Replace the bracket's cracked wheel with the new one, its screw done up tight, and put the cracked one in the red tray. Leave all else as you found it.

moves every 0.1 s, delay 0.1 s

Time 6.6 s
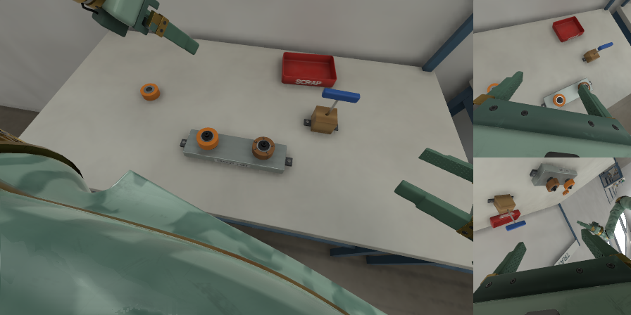C562 R567573285435524572424474440110e589603189 L470558346549576542569495428110e382551306

hold
R500500501498501500500
R500501504496502501500
R500502510491504503500
R500504515484506505500
R500506521478508506500
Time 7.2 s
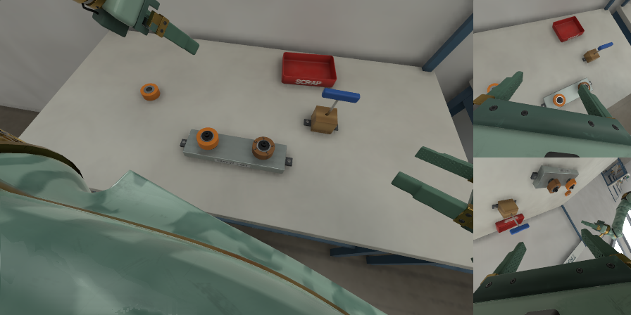C562 R567574288437530572423465447110e591603192 L470558346549576542569495428110e382551306

R500507525473511507500e522489538
R500507528471514508500
R500507529470516508500
R500507529470517507500
R500507529471519506500
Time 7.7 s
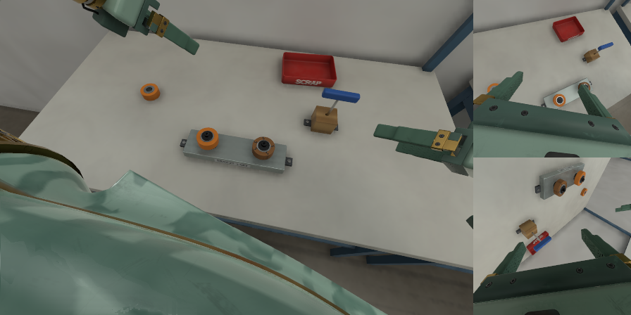C562 R567579303447558562423436493110e602596212 L470558346549576542569495428110e382551306

R500506528472521505500
R500506528473522503500e513467543
R500506528474523502500e515460540
R502506528476525502500e510459538 L500499499
R501505528477526500500e503459538
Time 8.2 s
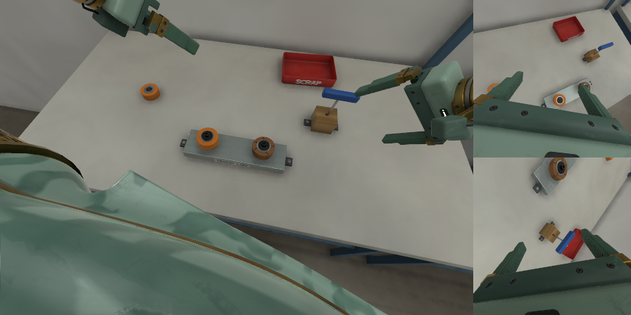C562 R567583319463582543439444555110e609580237 L470558346549576542569495428110e382551306

R501505528478527499500e497457539
R500505528479528498500e492458538
R500505527481529496500e485458538
R501504527483529494500e478459537
R500503526484528494500e471459537
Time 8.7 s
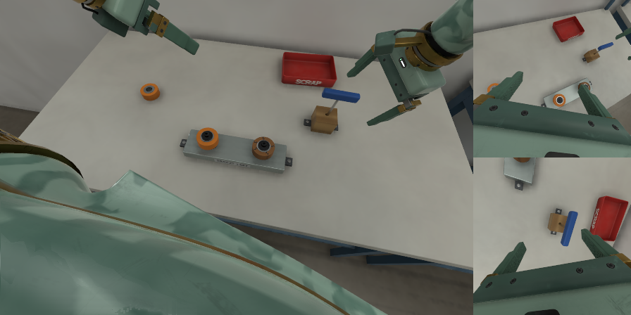C562 R567586335485597520480477595110e606557258 L470558346549576542569495428110e382551306

R500503523486526494500e466467534
R500502520489522494500
R499503514492515496500
R498505507496508498500
R499505503499503499500
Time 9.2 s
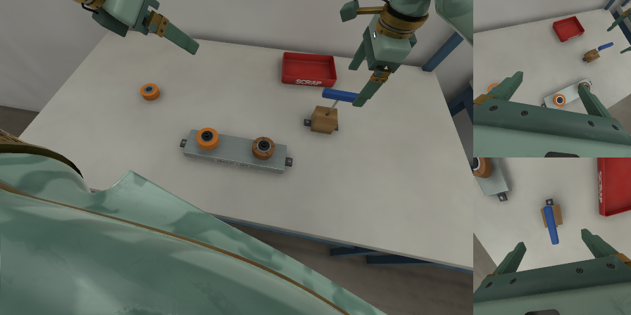C562 R568588345499600501517499598110e588541275 L470558346549576542569495428110e382551306

R499503501500501499500
hold
hold
hold
R500500500500500501481
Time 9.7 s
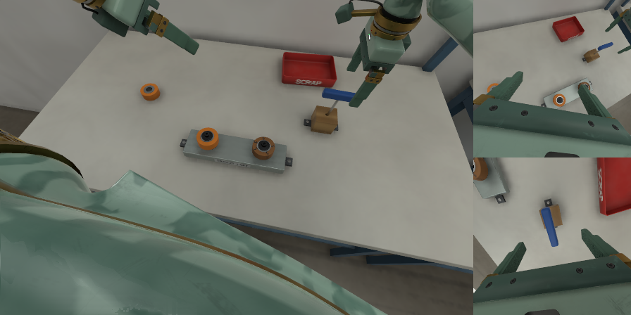C562 R568589346501600500520500598110e586541276 L470558346549576542569495428110e382551306

R500505500
R499511500499499501460
R497521500499499502460
R496529499500499503474
R497533499500499502500
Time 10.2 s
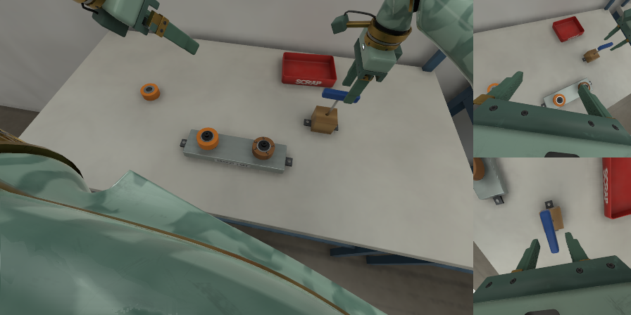C562 R567597346498600499519501598038e585544276 L470558346549576542569495428110e382551306

R499531500500499501497
R499523500e497509499
R499514499
R500506499
hold
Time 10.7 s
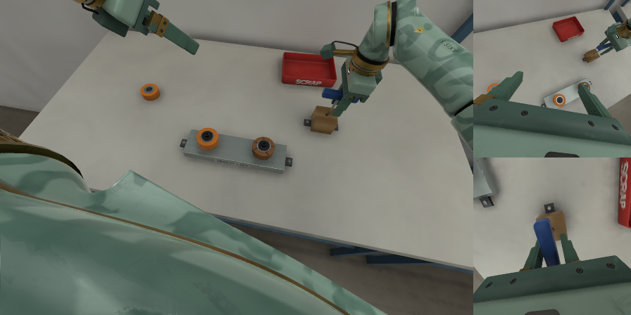C562 R566610346496600499518502598032e583552276 L470558346549576542569495428110e382551306

hold
R500500500500500500467
hold
hold
hold
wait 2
